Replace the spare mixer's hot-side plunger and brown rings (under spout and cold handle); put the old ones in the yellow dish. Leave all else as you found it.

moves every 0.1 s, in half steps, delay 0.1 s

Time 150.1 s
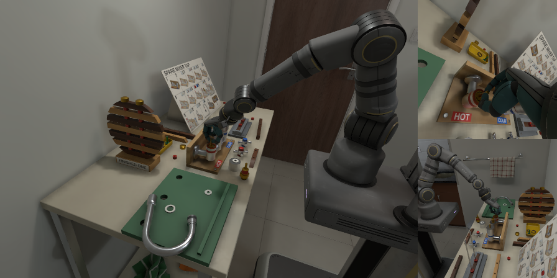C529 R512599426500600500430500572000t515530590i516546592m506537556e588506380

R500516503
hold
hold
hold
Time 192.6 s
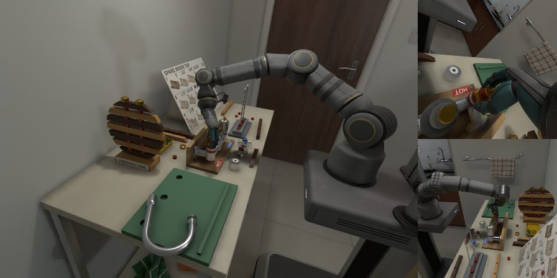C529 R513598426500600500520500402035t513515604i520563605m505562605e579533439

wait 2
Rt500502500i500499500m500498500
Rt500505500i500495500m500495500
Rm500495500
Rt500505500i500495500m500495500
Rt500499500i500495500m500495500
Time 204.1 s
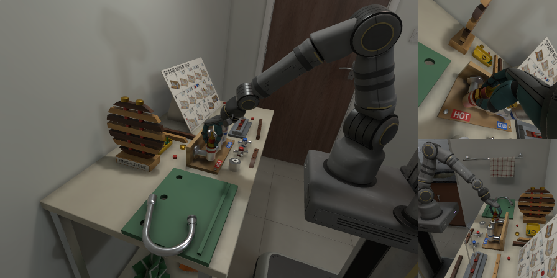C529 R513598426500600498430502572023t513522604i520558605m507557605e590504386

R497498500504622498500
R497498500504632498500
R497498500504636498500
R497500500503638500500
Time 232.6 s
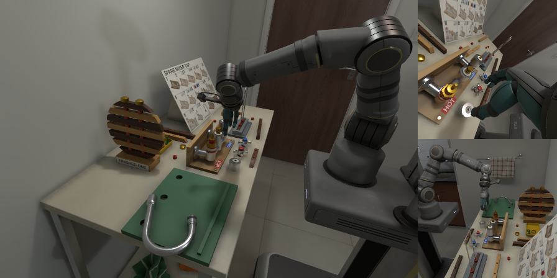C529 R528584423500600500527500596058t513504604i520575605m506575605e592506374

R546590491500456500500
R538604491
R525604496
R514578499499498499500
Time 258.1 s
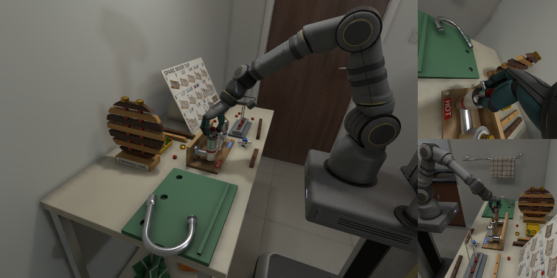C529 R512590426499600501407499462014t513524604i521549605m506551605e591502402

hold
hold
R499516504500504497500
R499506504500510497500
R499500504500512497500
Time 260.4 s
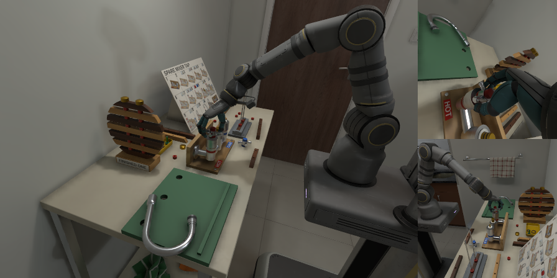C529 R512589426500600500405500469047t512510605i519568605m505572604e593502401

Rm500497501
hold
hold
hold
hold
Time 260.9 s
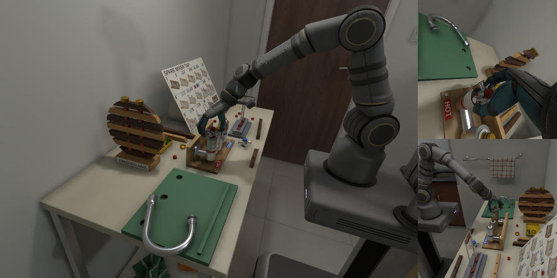C529 R512589426500600500405500469047t513510604i519568606m505569605e593502401

R500498500
hold
R500480500
R500450503
R497422494500498500500
R492404479500496500500
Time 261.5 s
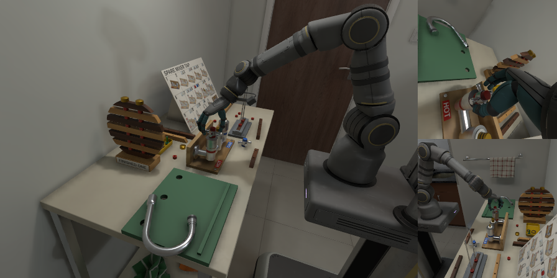C529 R512585426500600500405500469047t513510604i519568606m505569605e594501401

R482418448500492500500
R471448416499486499500
R463480390499482499500
R456500376497478497500
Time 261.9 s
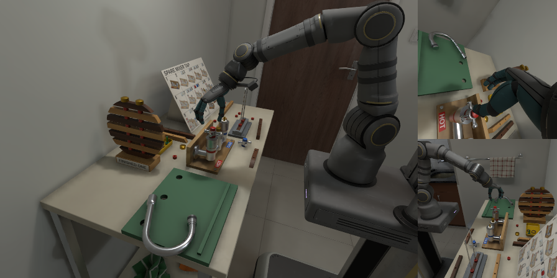C529 R509573416500600500407500464047t513510604i519568606m505569605e599499399

R455506372499478499500
R456508370497478500500
R456508370497478500500
R456508370496478499500e459520465
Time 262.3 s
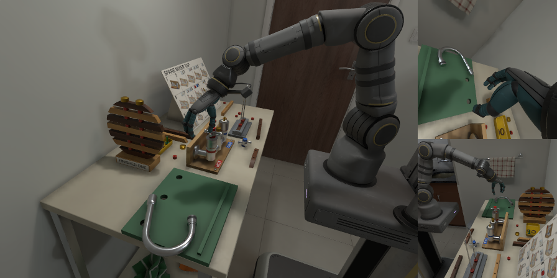C529 R502574395501600500412501453047t513510604i519568606m505569605e596500395

R456508370496478499500e454526461
R456510370496478499500
R456508370497478500500
R456508370499478499500
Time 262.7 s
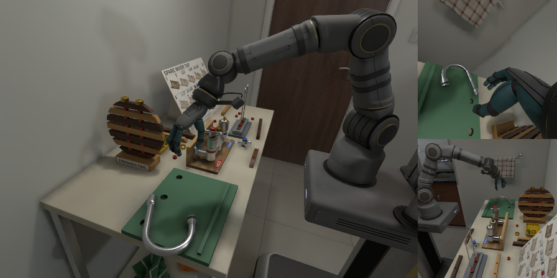C529 R495575374502600498418501442047t513510604i519568606m505569605e589504389

R456512370499476499500
R458518372497472500500
R459534379496472499500
R461552386496476499500
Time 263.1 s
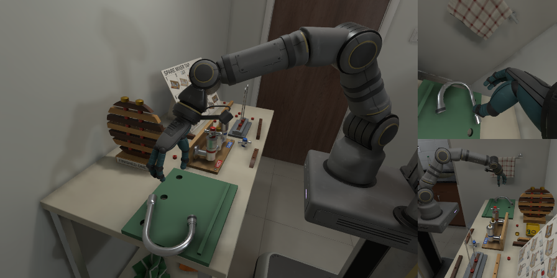C529 R487578350504600498429501430047t513510604i519569606m505569605e577514381

R466578404497484500500
R474600425
R482608448499496501500
R489606471
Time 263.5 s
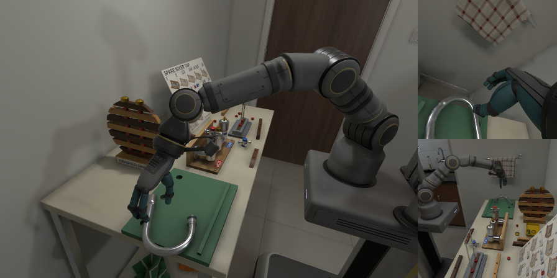C529 R482593336505600497434501425047t513510604i519569606m505569605e569526376

R497584486e480540487
R498554496
R500526500
hold
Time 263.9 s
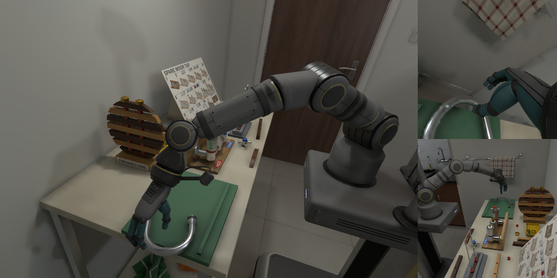C529 R481604334504600497435501424047t513510604i519569606m505569605e566531375

hold
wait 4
R503498503
hold
hold
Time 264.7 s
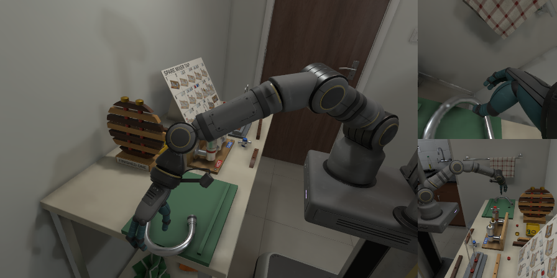C529 R481604334504600497434501424047t513510604i519569606m505569605e566531375

hold
R501522501t500503501i501497500m500497500
R503544503499498501500t500505501i501492500m500491500
R504560501t500505500i500495500m500495500
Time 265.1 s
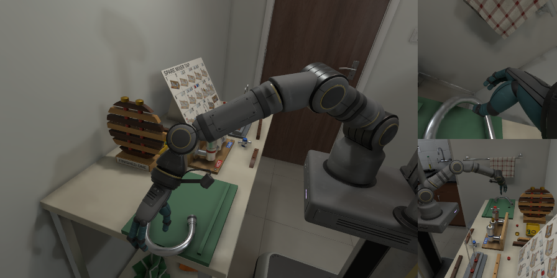C529 R482607334504600497435500424042t513512605i520566606m505566606e565532375

R503558497t500505500i500494500m500495500
R498542487500500500500t500504500i500496500m500496500
R493524478t500504500
R493520478t500501500m500499500
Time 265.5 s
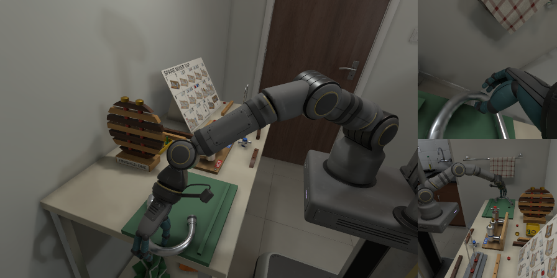C529 R482615332504600497435500424031t513516605i520559606m505560606e563536374

R497528486t501508499i499496499m500497499
R500536494t501516496i499492498m500493497
R501538499t502521494i499490497m500491496
R501526501t500498501i500503501m500502501
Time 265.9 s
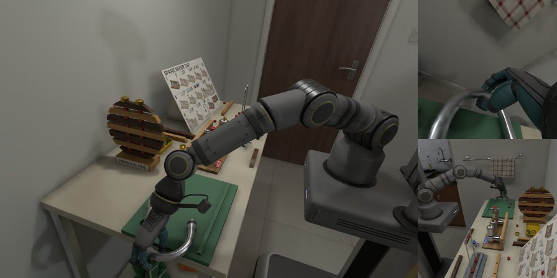C529 R481620330504600497435500424017t513525603i519554604m505555604e562540373

Rt499490502
R500504503t499488503
Rt500495501
hold
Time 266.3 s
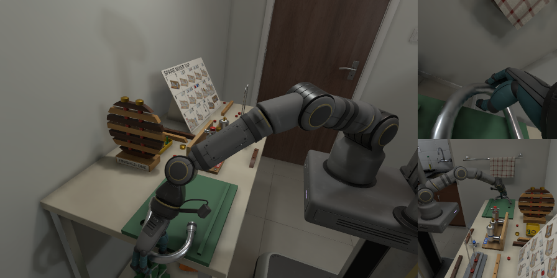C529 R481622330504600497435500424026t513520605i520558606m505559605e562542374

hold
Rt500507500i500494500m500495500
hold
Ri500493500m500495500
Rt500505500i500493500m500495500
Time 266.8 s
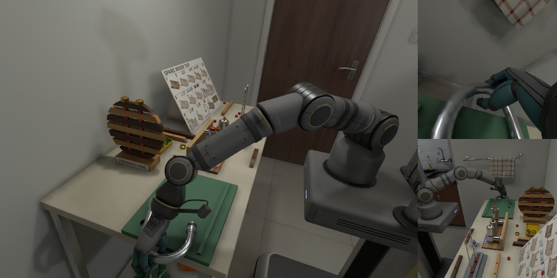C529 R481622330504600497435500424017t513525605i520553606m505554605e562542374

Rt500505500i500493500m500495500
Rt500505500i500493500m500495500
Rt500505500i500493499m500495500
Rt500505500m500495500
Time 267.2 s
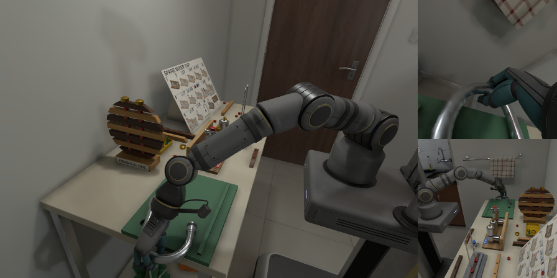C529 R481622330504600497435500424005t513530605i520546606m505549606e562542374

Rt500501500m500495500
Rt500503499m500499499
Rt501507498i499497499m500499499
Rt501511496i499495498m500498498
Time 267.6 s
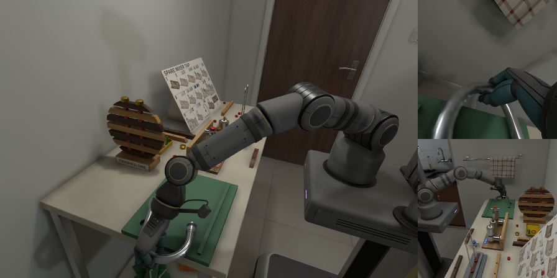C529 R481622330504600497435500424000t513533605i520543605m505545605e562542374

Rt501511496i499494498m500497498
Ri498494498
R501496501t501508497m500498499
R502484504i498493497
R503472508t501506498i498493497
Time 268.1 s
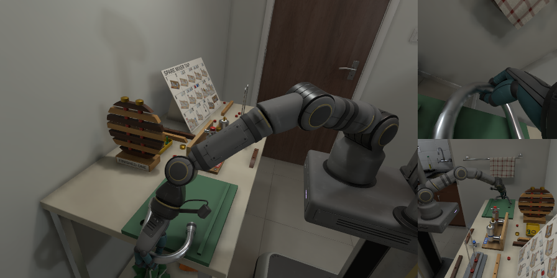C529 R481622330504600497435500424000t512535604i520543606m505543604e562542374

R506462511t501503499i499496498m500500501
R508458515i499497499
R511448521t501504499
R515438528t502506498i499496499m500499499
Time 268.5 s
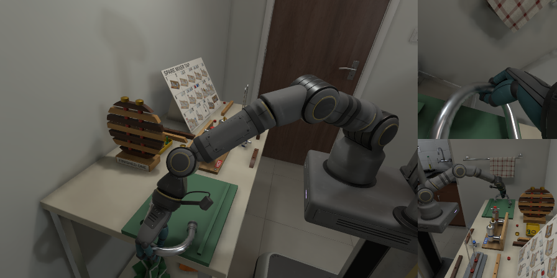C529 R482617331504600497435500424000t512535604i520542605m505543605e563537374

R521432536
R524432541t502507498i498495498m500498499
R527436547t502508497i498494497m500498499e532440518
R528440553e533442520
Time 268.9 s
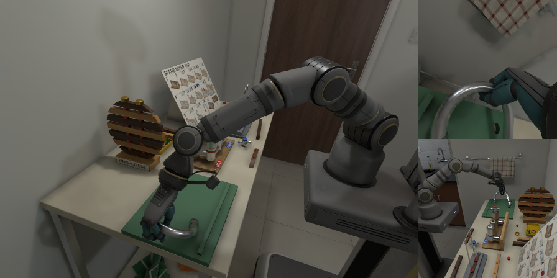C529 R486605338504600497435500424000t513535604i520541605m505543604e568526378

R529438554500502500500t502508497e536444520
R528434555500504500500
R528430553500506497500
R529426551
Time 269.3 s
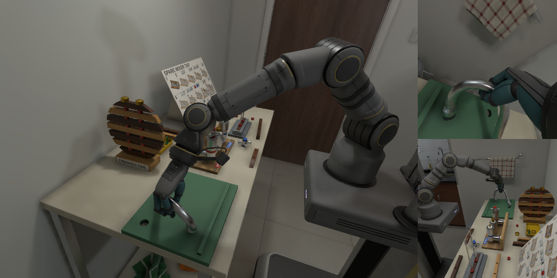C529 R490596345503600496434499425000t513536603i520541605m505543604e573519381

R530416547501504499500
R533404544500504500500
R539398546
R543398553
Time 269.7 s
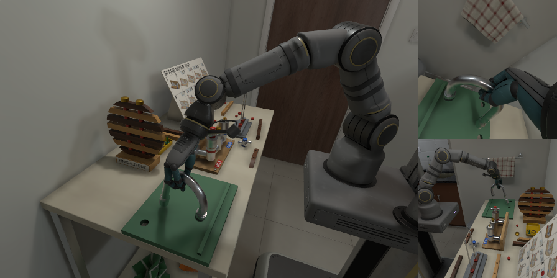C529 R495580354503600496432500427000t513536603i520541605m505543604e583508385

R549402562500498500500
R555406573501494499500i498494498
R560414585501490499500
R565422598500488497500t502507498
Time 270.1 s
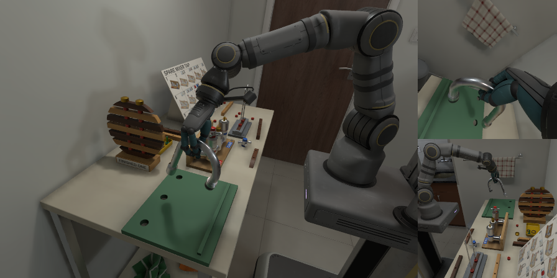C529 R503567363503600497433500426000t513536603i520541605m505543604e591503389

R567436610499486499500
R567446619499484499500
R568458625500484500500
R568466630501486499500t502508497
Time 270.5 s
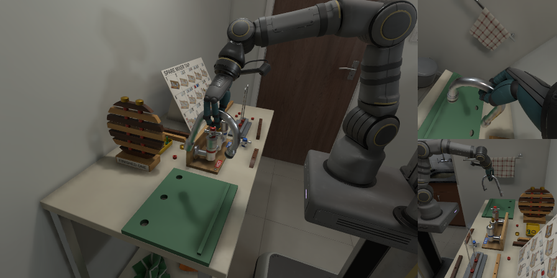C529 R515556383504600496440499420000t513535604i520541605m505543604e603498396

R568472633501488499500
R568478633501490499500
R568484633501492499500
R569492632500494497500
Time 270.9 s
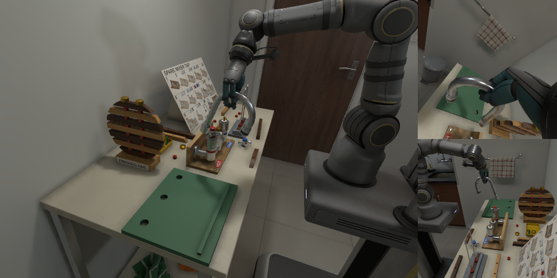C529 R526552404504600497445500417000t513536604i520541605m505543604e608497400

R569504626
R566518618
R560528604500498500500
R552532588
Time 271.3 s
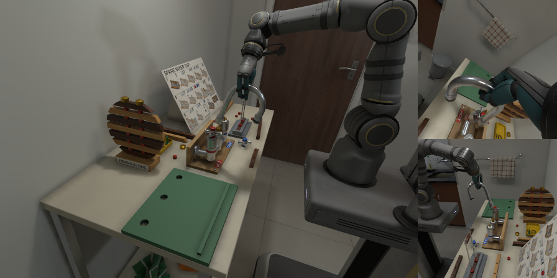C529 R537554424504600497446500416000t513536604i520541605m505543604e608497402

R541534570
R533534555
R523534537
R517530523
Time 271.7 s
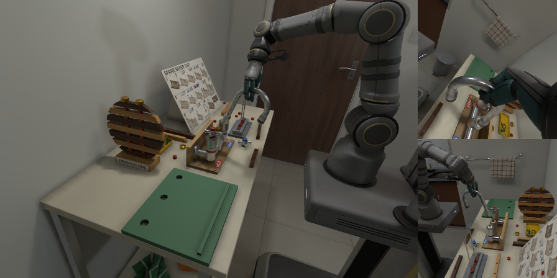C529 R542559433504600497446500416000t513536604i520541605m505543604e606498404

hold
R503510506
hold
R500500500
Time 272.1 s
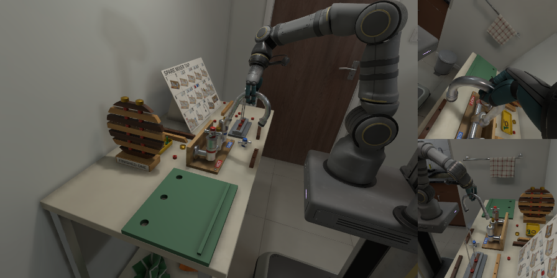C529 R544562435504600497446500416000t513536604i520541605m505543604e605498405

Rt502507498i498493497
hold
R496498499
R491500495
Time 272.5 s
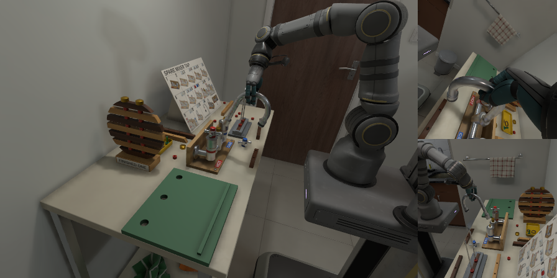C529 R544562435504600497446500416000t513535604i520540605m505542604e605498405

R488500492
R488500489
R488500489
R487500488
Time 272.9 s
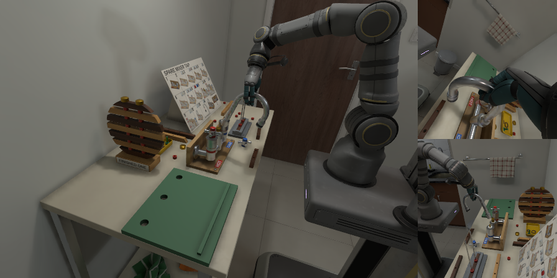C529 R542562433504600497446500416000t513535604i520540605m505542604e605498405

R487502488
R487502488
R490500491
hold
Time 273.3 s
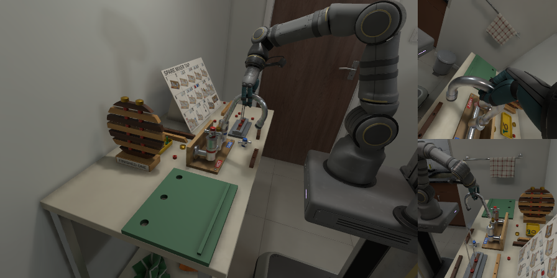C529 R540563431504600497446500416000t513535604i520540605m505542604e605498404

hold
hold
hold
hold
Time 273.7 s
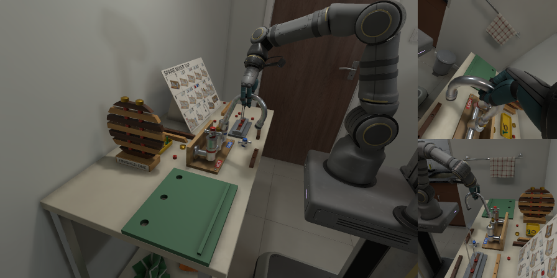C529 R540563431504600497446500416000t513535604i520540605m505542604e605498404

Rt503508497
R497500500
hold
hold
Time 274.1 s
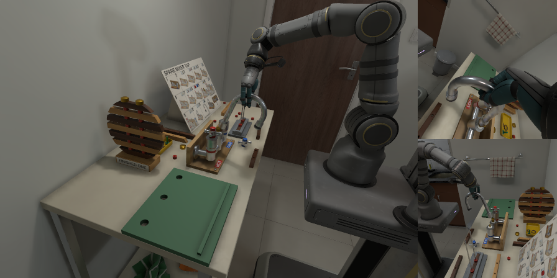C529 R540563431504600497446500416000t513536604i520541605m505542604e604498404

R500500500i497493497
hold
hold
hold
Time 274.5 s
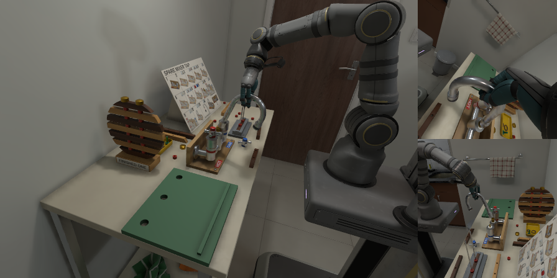C529 R540563431504600497446500416000t513535604i519541605m505542604e604498404

R501502501
R503508503
R503512503
R500514503
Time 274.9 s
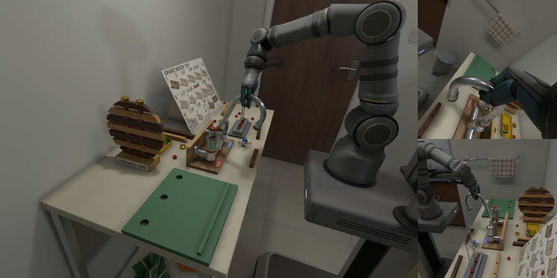C529 R540564431504600497446500416000t513535604i519541605m505542604e604498404

R494510503
R490506505t503507498e483502498
R487504505
R486502506
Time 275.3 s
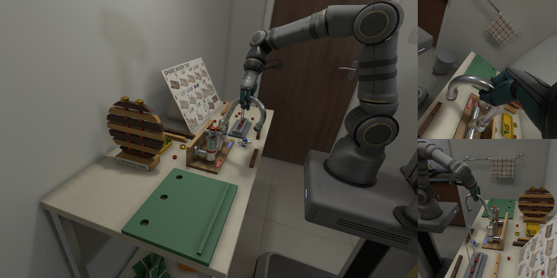C529 R539566431504600497446500416000t513535604i519541605m505542604e603498404

R486500506i499493497
R486498506
hold
hold
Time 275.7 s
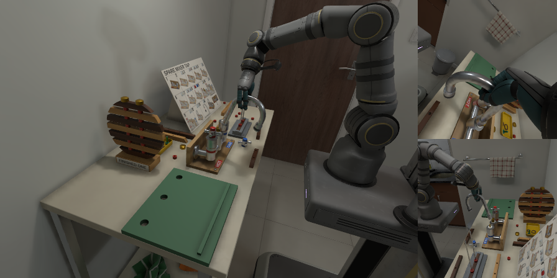C529 R537566432504600497446500416000t513536604i520540605m505542604e601499404

Rm499498499
R499500501
hold
Rm500498499
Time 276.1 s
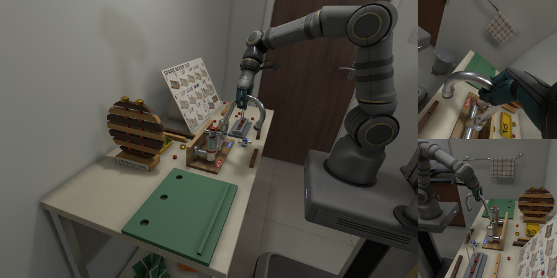C529 R537566432504600497446500416000t513536604i520540605m505542604e600499404

R499498501
R499494501
R499490501
R499488501
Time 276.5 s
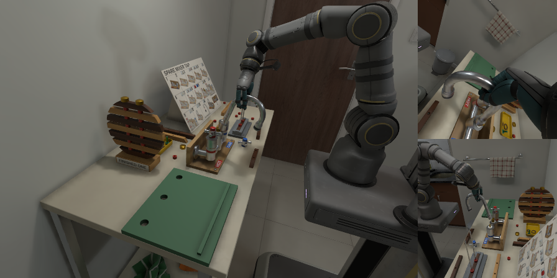C529 R537565432504600497446500416000t513536604i520540605m505542604e600499404

R500488500
R500488500
R500488500
R500488500
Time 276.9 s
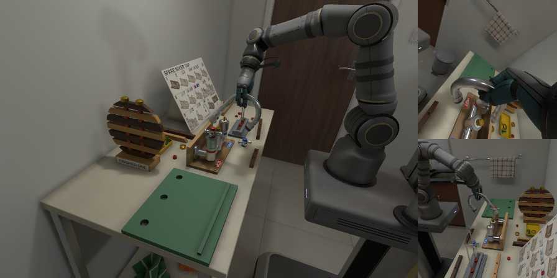C529 R537563432504600497446500416000t513536604i520540605m505542604e601499404

R500490500
hold
hold
hold
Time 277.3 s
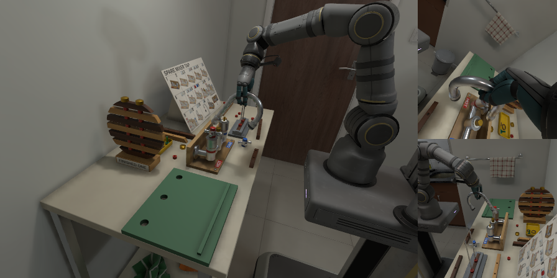C529 R537562432504600497446500416000t513536604i520540605m505542604e601499404

R501498501
R506496503
R510500504
R513502504
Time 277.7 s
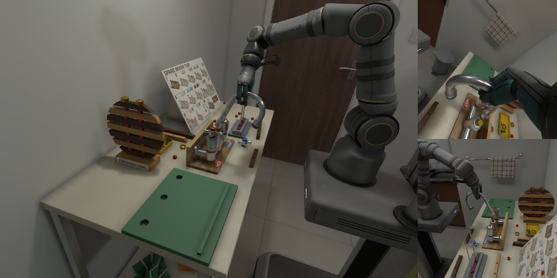C529 R537562432504600497446500416000t513536604i520540605m505542604e601499404

R516506504
R519504506i497493497
R523508508
R524512509
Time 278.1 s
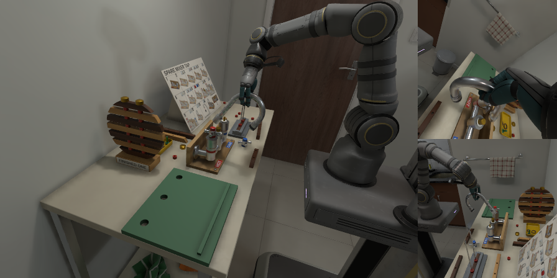C529 R540563432504600497446500416000t513536604i519540605m505542604e603498404

R523512508
R519512506
R514508505
R513508504
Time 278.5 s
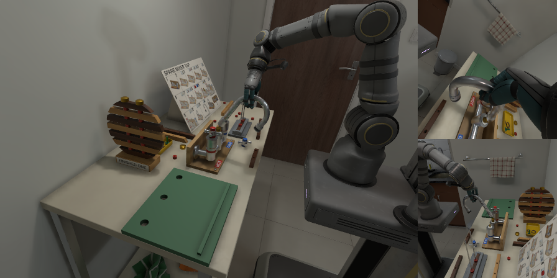C529 R544565434504600497446500416000t512535604i519541605m505542604e605498404

hold
hold
hold
hold
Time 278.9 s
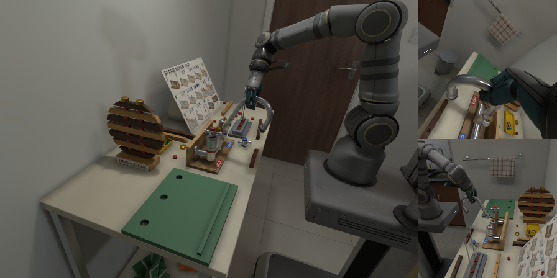C529 R545566434504600497446500416000t512535604i519541605m505542604e605498404

R497500503
R496500504
R494500503
R494500503
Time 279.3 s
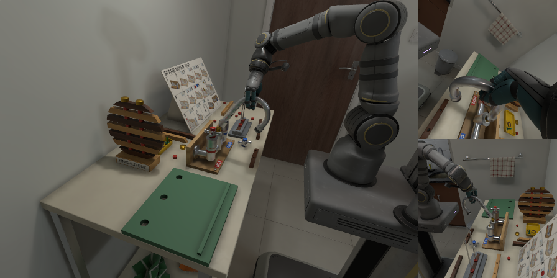C529 R544566434504600497446500416000t512535604i519541605m505542604e604498404

R494500503
R493502505
R493506505
R493510505t502507498
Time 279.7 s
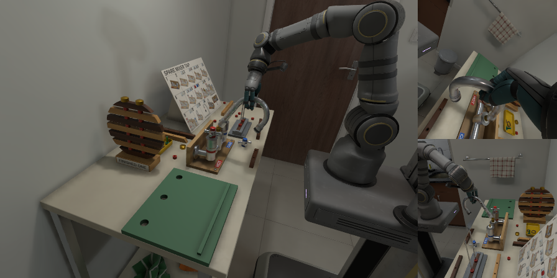C529 R543567435504600497446500416000t512535604i519541605m505542604e604498405

R492508503
R490506505i499493497
R487502505t503508497
R486500506
